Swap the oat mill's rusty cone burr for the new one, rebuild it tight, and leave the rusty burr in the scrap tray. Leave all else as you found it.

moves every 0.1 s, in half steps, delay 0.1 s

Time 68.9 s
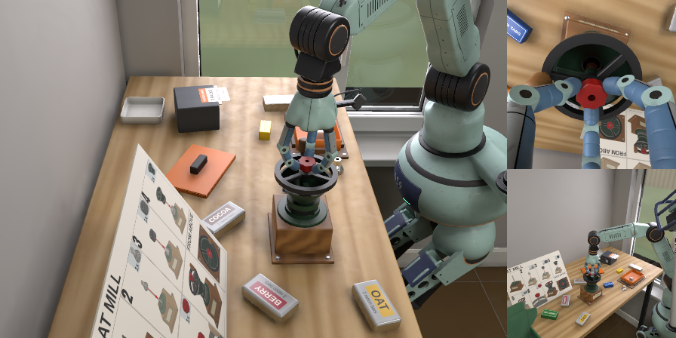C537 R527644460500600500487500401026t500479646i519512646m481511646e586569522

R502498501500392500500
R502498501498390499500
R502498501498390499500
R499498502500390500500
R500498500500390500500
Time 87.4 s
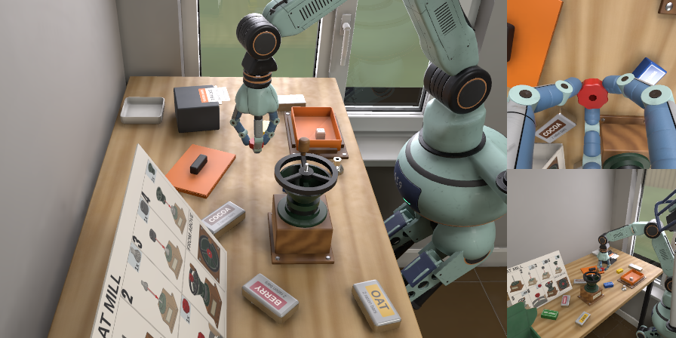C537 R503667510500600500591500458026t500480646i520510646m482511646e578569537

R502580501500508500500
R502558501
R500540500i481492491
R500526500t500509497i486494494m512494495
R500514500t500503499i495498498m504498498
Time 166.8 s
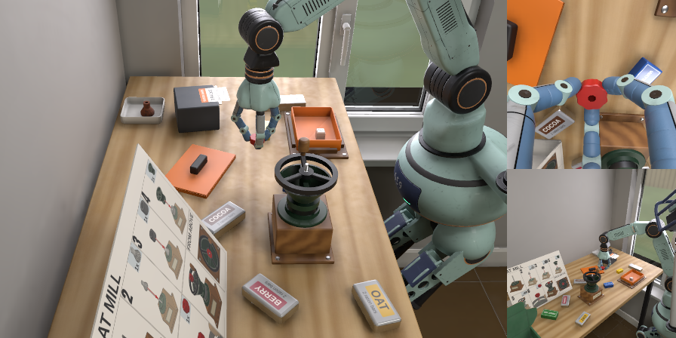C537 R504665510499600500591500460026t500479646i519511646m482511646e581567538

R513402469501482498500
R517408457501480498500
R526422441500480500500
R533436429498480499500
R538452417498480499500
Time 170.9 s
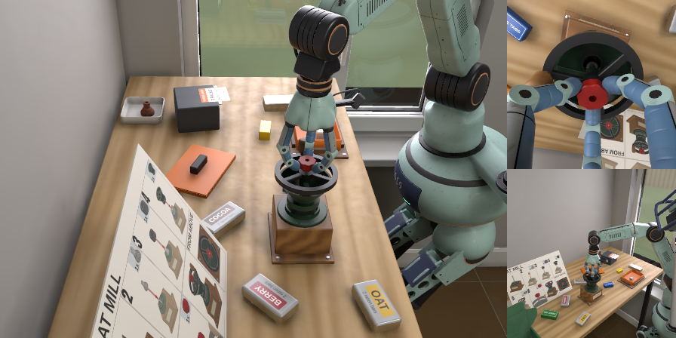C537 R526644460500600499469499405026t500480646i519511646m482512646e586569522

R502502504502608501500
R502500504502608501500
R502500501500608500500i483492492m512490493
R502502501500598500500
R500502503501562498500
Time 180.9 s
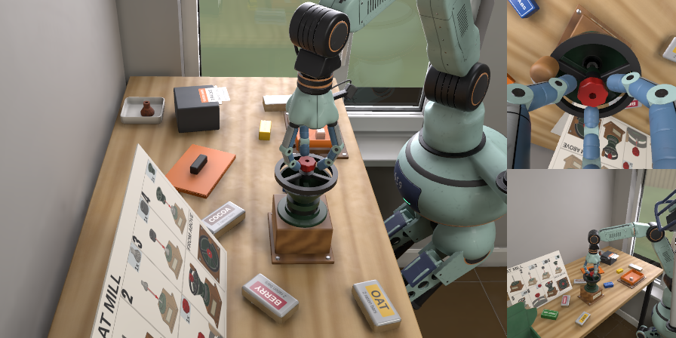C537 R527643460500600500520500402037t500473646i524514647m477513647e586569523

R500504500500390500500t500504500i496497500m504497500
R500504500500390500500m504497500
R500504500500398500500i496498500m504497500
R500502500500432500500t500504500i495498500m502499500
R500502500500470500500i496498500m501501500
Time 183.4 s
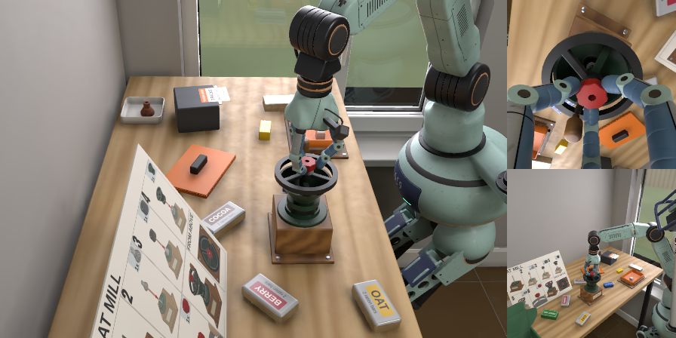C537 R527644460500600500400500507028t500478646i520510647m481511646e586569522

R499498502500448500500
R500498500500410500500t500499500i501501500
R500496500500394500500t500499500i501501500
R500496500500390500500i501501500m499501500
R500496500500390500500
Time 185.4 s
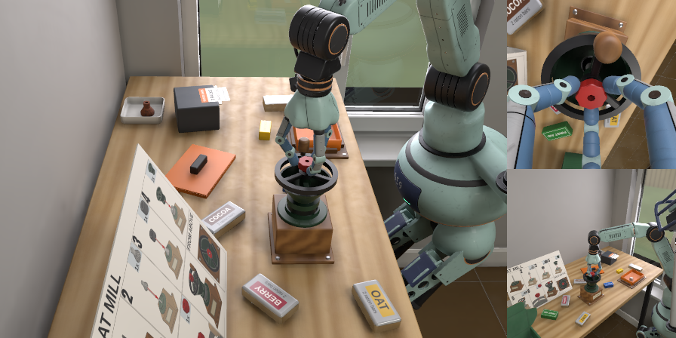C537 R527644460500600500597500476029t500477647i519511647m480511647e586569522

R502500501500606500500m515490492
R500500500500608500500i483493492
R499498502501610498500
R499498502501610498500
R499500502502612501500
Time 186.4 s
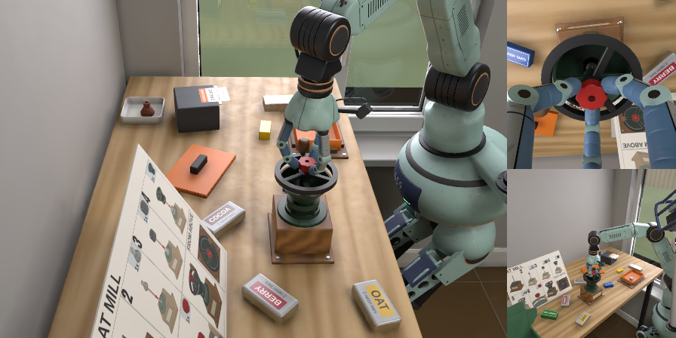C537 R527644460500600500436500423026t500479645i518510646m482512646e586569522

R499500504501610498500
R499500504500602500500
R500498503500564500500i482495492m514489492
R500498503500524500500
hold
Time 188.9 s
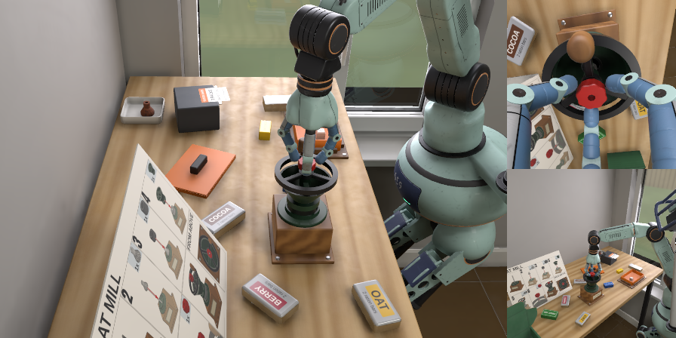C537 R527644460500600500586500449033t500475646i522513647m478512647e586569522

R502500501500472500500t500504501i496497500m500501500
R500500500500496500500t500504500i500499500
R500500500500514500500t500502498i497498498m504497498
R500502500500552500500t500506496i491495495m510494496
R500502500500590500500t500510495i486492493m515491493
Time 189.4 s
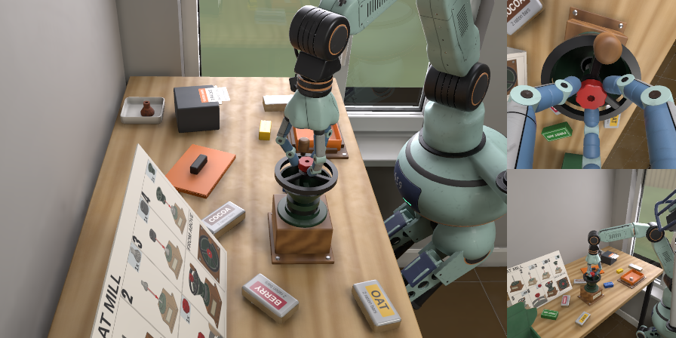C537 R527644460500600500596500473030t500478647i519511647m478513647e586569522

R500500500500606500500i487493494m512492495
R500500500500610500500t500510496i486492493m513491494
R500498500500610500500t500511495i484492492m514490493
R499498502500610500500t500512495i484491492
R499498502500610500500
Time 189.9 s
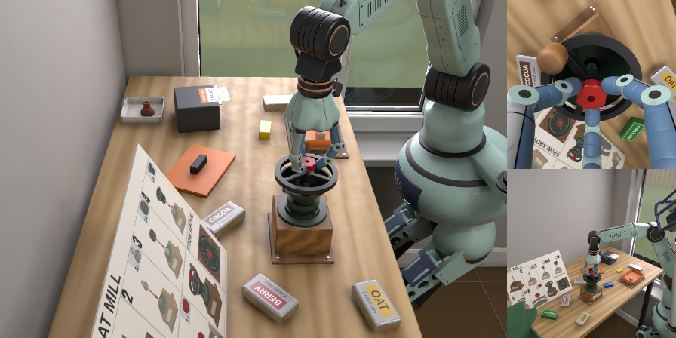C537 R527644460500600500535500406027t500479646i518510646m481512646e586569522

R499498502500610500500m514489493
R499498502501612498500
R499498502501610498500
R499500502500608500500
R500500503502610501500
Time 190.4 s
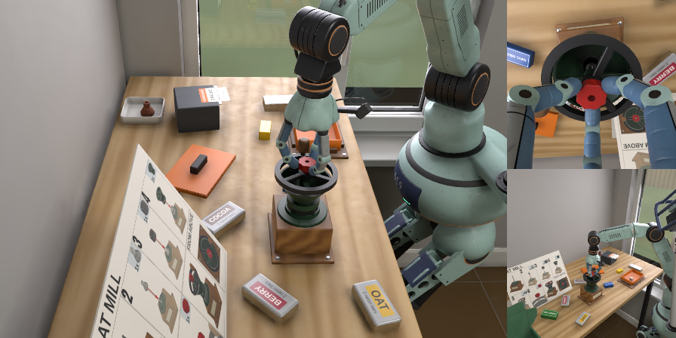C537 R527644460500600500436500423026t500479646i519510646m482512646e586569522

R500498503502610501500
R500500503500602500500t500509496i487494494m509491495
R499498504500568500500t500503499i495498499m503497499
R499498504500528500500t500499500i501501500m499501500
R500500503500504500500t500497500i502502500m497502500
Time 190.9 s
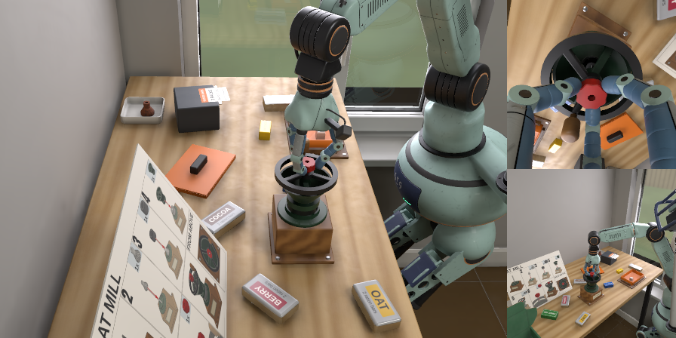C537 R527644460500600500400500503027t500479646i519510646m482512646e586569522

R500500503500488500500t500497500i503503500m496502500
R499498502500448500500
R500496500500410500500m499500500
R501496498500392500500
R500496500500390500500t500499500m500499500
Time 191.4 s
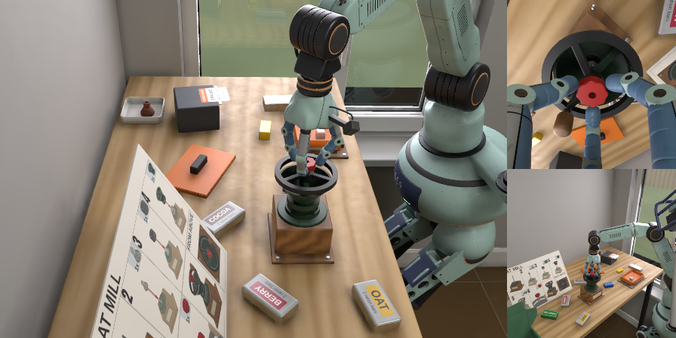C537 R526644460500600500405499470035t500475646i523513647m478515646e586569522

R500496500500392500500t500498500m499499500
R500496500500390500500t500498500i501501500m498500500
R500498500500390500500t500498500
R500500500500390500500
R500502500500388500500
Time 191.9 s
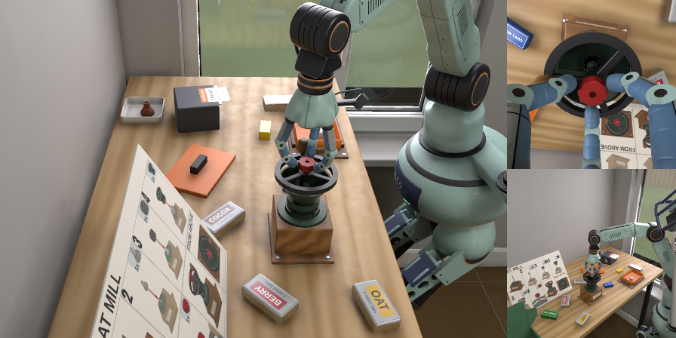C537 R527643460500600500478500403038t500473646i524513647m477514646e586569523

R500502500500388500500
R500504500500390500500
R500504500500390500500t500504500i495498500m503497500
R500504500500390500500
R500504500500398500500t500504500i495497500m503498500
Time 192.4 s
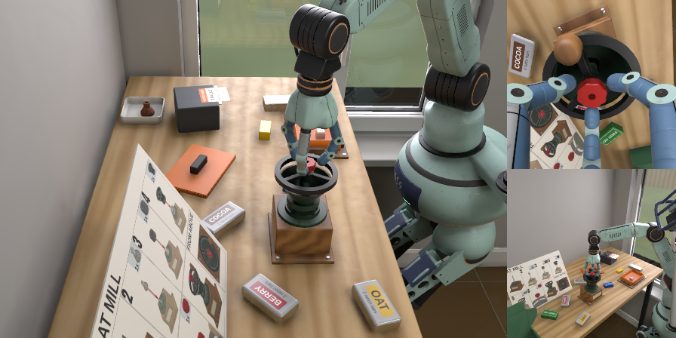C537 R527644460500600500574500432038t500473646i524513647m477514646e586569522

R500504500500432500500t500504500i495497499m504498500
R500502500500472500500t500504500i495497500m500501500
R502500501500496500500t500499500i499499500
R502500501500514500500t500504498i494496497m507497497
R500500500500552500500t500508496i489493494m513493494
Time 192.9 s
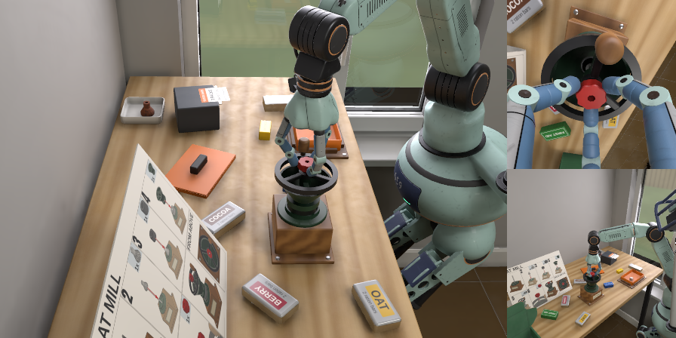C537 R527644460500600500597500477030t500477647i518511647m478512647e586569522

R500500500500588500500t500510496
R500500500500606500500i488495494
R500500500500610500500t500510496i486495493m512491494
R500498500500612500500t500511495i485494492m514489493
R498498499500612500500t500511495i484493492
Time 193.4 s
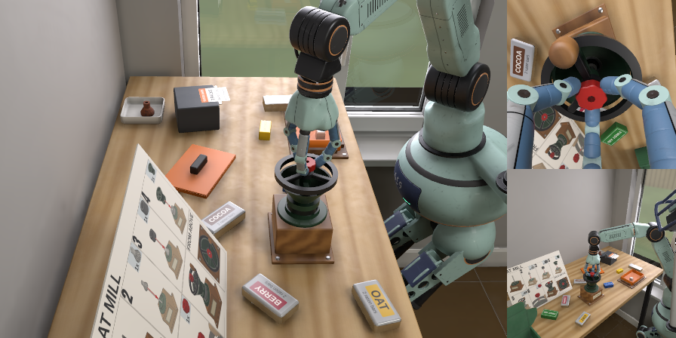C537 R527645460500600500554500416027t500479646i518509646m480513646e586569522

R497498500500610500500m515488492
R499498502500610500500i483494492m514488493
R499498502501612498500
R499498502501610498500
R497500503502610501500
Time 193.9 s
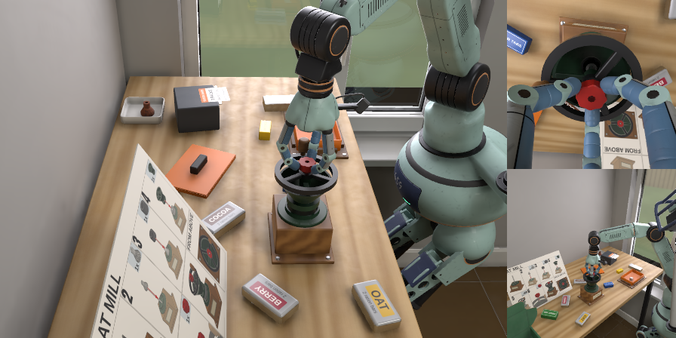C537 R527645460500600500453500412026t500479646i518509646m481512646e586569522

R497500503502610501500
R497498503500610500500
R499498504500602500500
R499500504500562500500i482495491m513488492
R499500504500522500500
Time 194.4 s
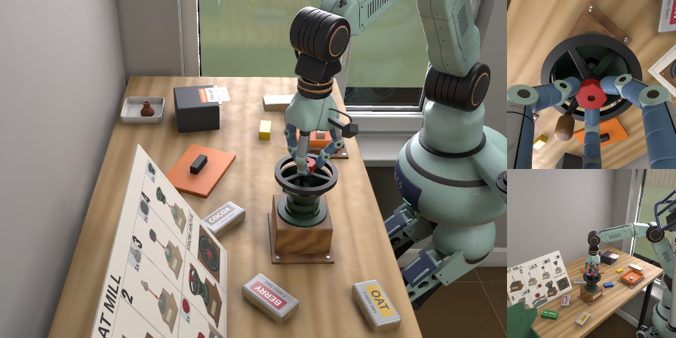C537 R527645460500600500400500494026t500478646i518509646m481512646e586569522

hold
Rt500512495i482496492m512488493
Rt500509496i487496494m509491495
R501498506501502498500t500503499i495499499m503497499
R501498506501506498500t500499500i501500500m499501500
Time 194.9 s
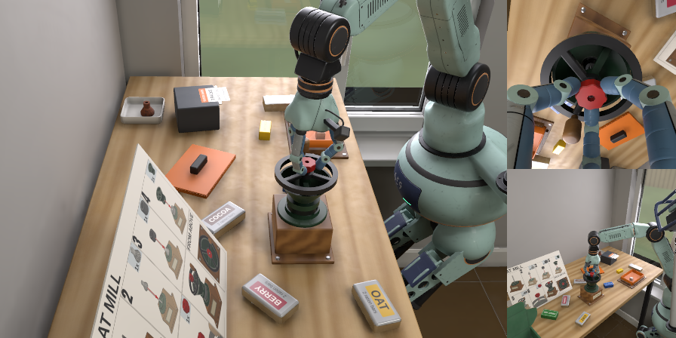C537 R527645460500600499400500504026t500478646i518509646m481511646e586569522

R499498504500500500500t500497500i502501500m497502500
R500500503500486500500t500497500i502502500m497502500
R500498503500448500500i501502499m498501500
R500496500500410500500
R500496500500394500500
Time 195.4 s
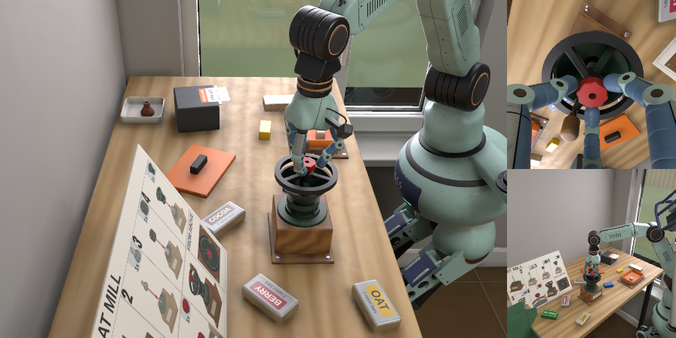C537 R527644460500600500400500497033t500475646i522511647m479513646e586569522

R500496500500390500500
R500496500500388500500
R500498500500390500500i501501500
R500500500500390500500m499500500
R500500500500390500500i502501500
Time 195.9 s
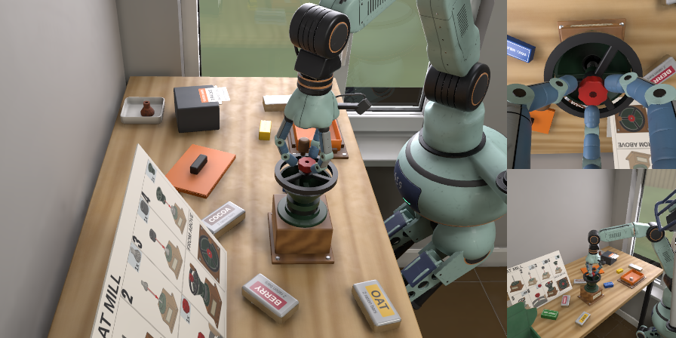C537 R527643460500600500459500409035t500474646i522512646m478513646e586569522

R500500500498390499500t500499500i501501500
R500502500498390499500m499500500
R500504500500392500500t500499500
R500504500499392502500t500504500i496498500m503498500
R500504500499390502500
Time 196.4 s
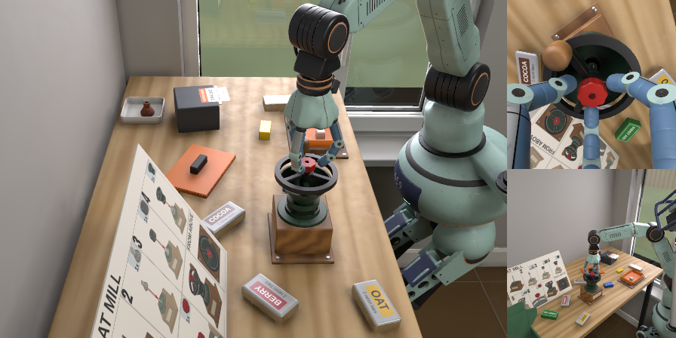C537 R527644460500600500557500418037t500473646i524513646m477513646e586569522

R500504500500396500500
R500502500500432500500t500504500i496498500m499501500
R500500500500472500500t500504500i496498500m499501500
R502500501500496500500t500499500i499500500
R501500498500514500500t500504498i495497497m507496497
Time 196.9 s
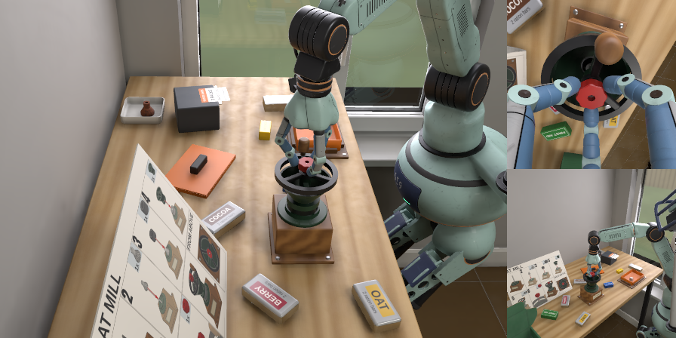C537 R526644460500600500597500478030t500478647i519511647m478512646e586569522

R501500498500552500500t500508496i491494495m512493495
R500500500500590500500t500508497i491495496m511494496
R500500500500606500500t500509496i489495495m510494496
R500500500500610500500t500510496i487494494m512492495
R500500500501610498500t500511495i484493492m514490493
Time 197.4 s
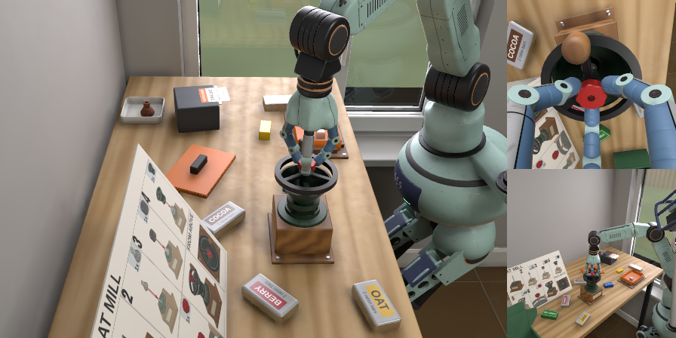C537 R527644460500600500570500428027t500479646i519509646m481512646e586569522

R500500500501608498500t500513494i482492491m516489492
R499500502502610501500t500514493i480491489m518488490
R499500502502612501500t500515493i479491489m518487490
R499500502500610500500
R499498502500610500500
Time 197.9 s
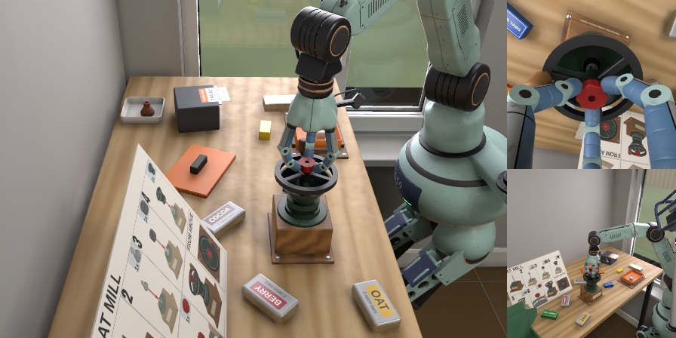C537 R527645460500600500473500404026t500480645i519509645m481512645e586569522

R499498502500610500500
R497500503500610500500
R497500503500610500500
R497500503501602498500t500511495i484493492m513489493
R499498504501568498500t500504499i494498498m505496498
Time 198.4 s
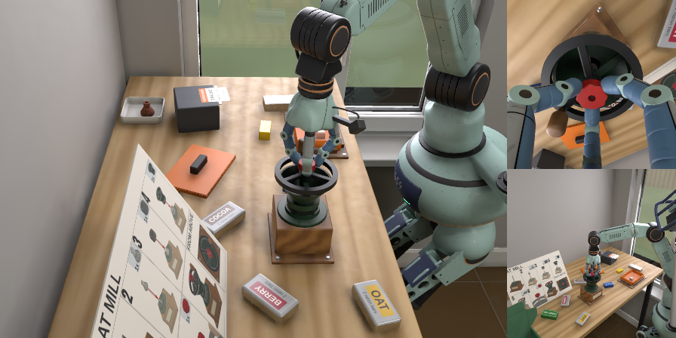C537 R527645460499600500403499475025t500480645i519509646m482512645e586569522

R499498504500528500500t500499500i501501500m499501500
R499500504500504500500t500497500i502502500m497502500
R500500503500488500500t500497499i502502500
R500498503500454500500m497501500
R499496502500420500500m499500500
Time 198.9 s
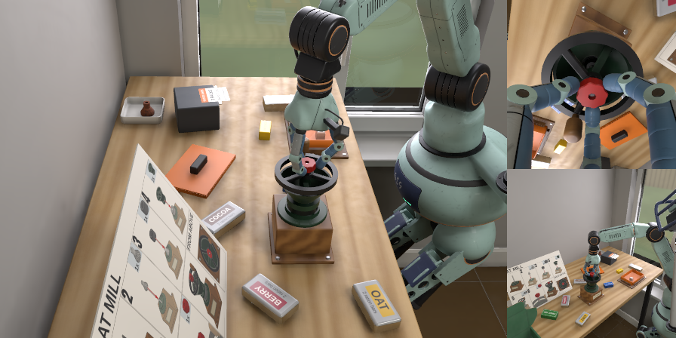C537 R527644460500600500400500503032t500477646i522510646m480513646e586569522

R500496500500406500500
R500496500500402500500
R500496500500404500500
R500498500500402500500
R500498500500402500500
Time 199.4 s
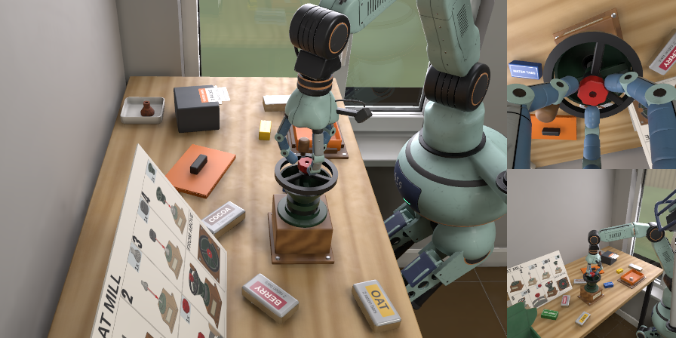C537 R527643460500600500432500427034t500476645i523511646m478513646e586569522

R500500500500404500500t500498501i500501500m499500501
R500502500498404499500i501502500
R500502500498404499500t500498501
R500504500500404500500m499500500
R500504500500402500500t500504500i496499500m504497500
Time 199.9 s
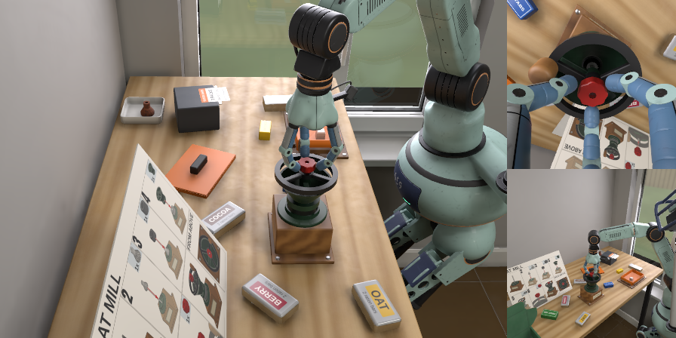C537 R527643460500600500517500401036t500474646i523513646m477514646e586569522

R500504500500404500500i496498500
R500504500499410502500t500504500
R500502500499442502500t500504501i496498501m500501500
R502500501500476500500t500499501m499501500
R500500500500496500500t500499500i496498500
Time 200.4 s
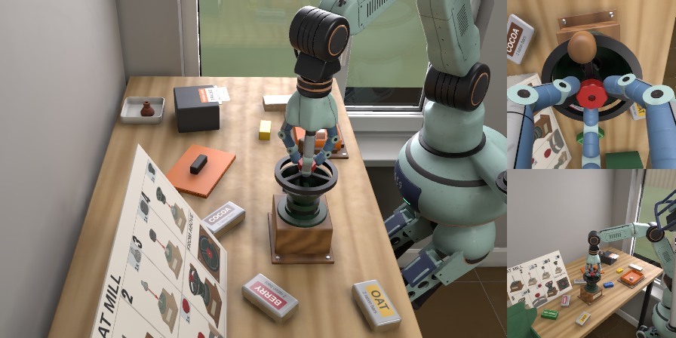C537 R526644460500600500583500444030t500478647i520511646m479511647e586569522

R501500498500512500500i495497499
R501500498500546500500t500506498i494497497m506497498
R500500500500578500500t500511496i489494494m511494495
R498500499500594500500t500511496i488494494m513493495
R498500499500598500500t500511496i485493493m514491494
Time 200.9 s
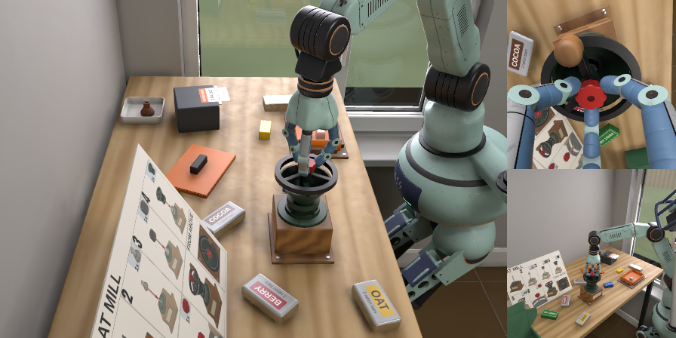C537 R527644461500600500563500422027t500479646i518509647m479512647e586569523

R498500499500596500500t500512495i483493491m515490492
R498500499500598500500t500514494i480492490m516488491
R497500500501598498500t500515493i478491488m518487489
R497500500501596498500t500516492i476490486m520486488
R497500500500596500500
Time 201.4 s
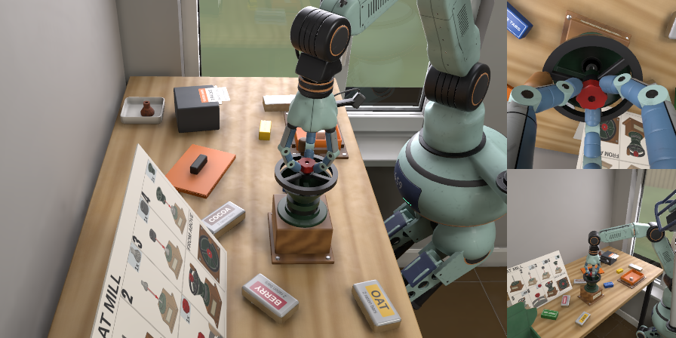C537 R527645460500600500484500401025t500481646i518508646m481513646e586569522

R496500502502598501500t500516492i476491486
R497498503502596501500m519485489
R497498503500598500500i475493488
R497500503500598500500i474495487m516483489
R499498502500592500500i473498487m514481489
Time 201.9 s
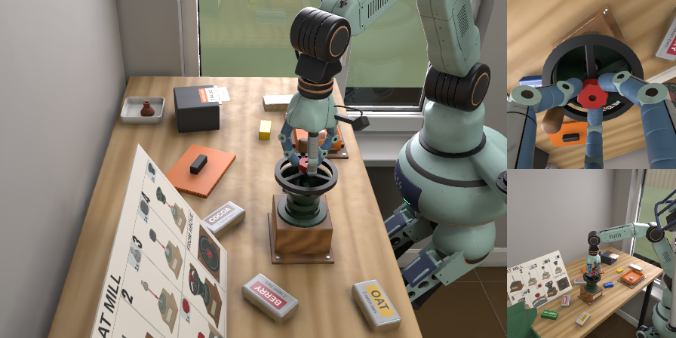C537 R527645460500600500408500460025t500481646i520504646m484515646e586569522

R499498502500558500500i471500487m512480490
R497498503500522500500i470502487m510476490
R496498502t501516492i469505487m509474490
Rt501516492i468506487m508472489
Rt501513494i475503490m508480492
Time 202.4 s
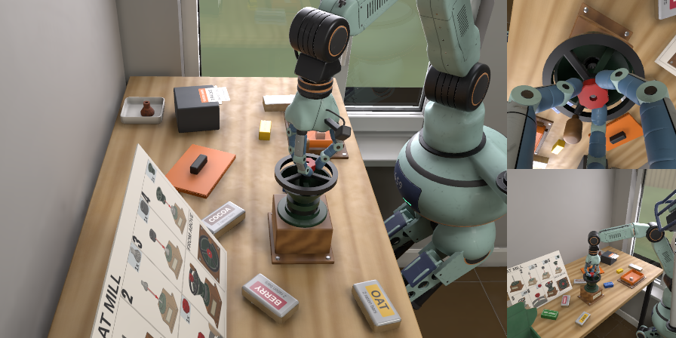C537 R527645460501600500400501502026t500481646i521501646m487518645e586569522

Rt500504498i493500498m503494498
Rt500499500i501500500m499501500
Rt500497500i503502500m497502500
Rt500496500i503504500m495502500
Rt500492500i507509500m489500501
Rt500491500i504514500m490497501
Rt500494500i501511500m492496501
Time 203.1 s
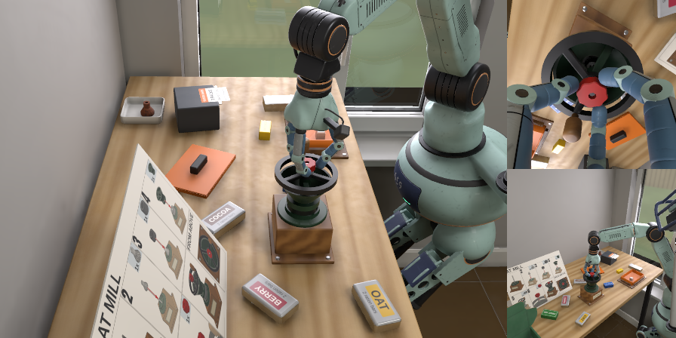C537 R527644460500600500400500503036t500475646i526504646m483520645e586569522

Rt500498500i498507501
Rt500501500m498498500
R500498500
R500478500i499500500
R502454501
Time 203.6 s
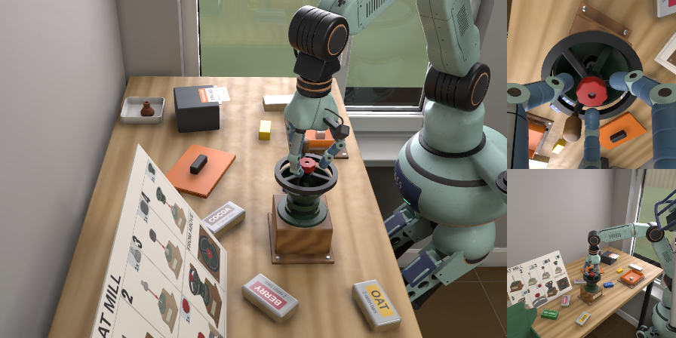C537 R527644460500600500400500503044t500470646i527515647m475515646e586569522

R502430501
R506416505
R523422519
R537440534
R539458538
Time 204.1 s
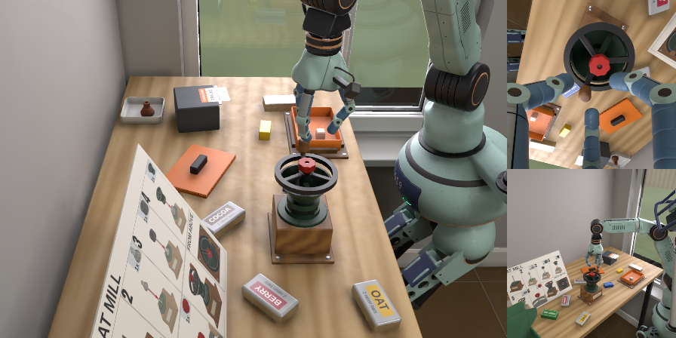C537 R530625463500600499400500503044t500470646i526515647m474515646e589566525

R534472531
R520486517
hold
hold
hold
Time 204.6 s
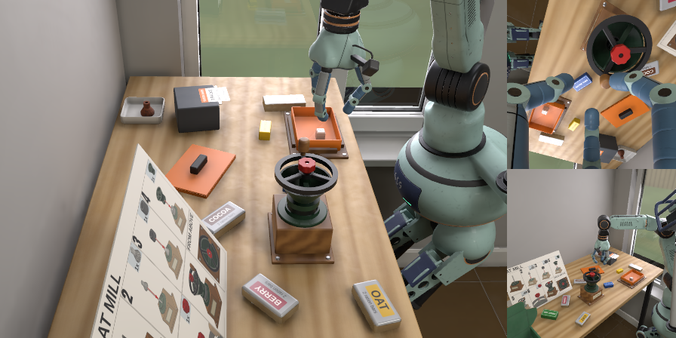C537 R536620469500600499400500503044t500470646i526515647m474515646e596562532

hold
hold
hold
hold
hold
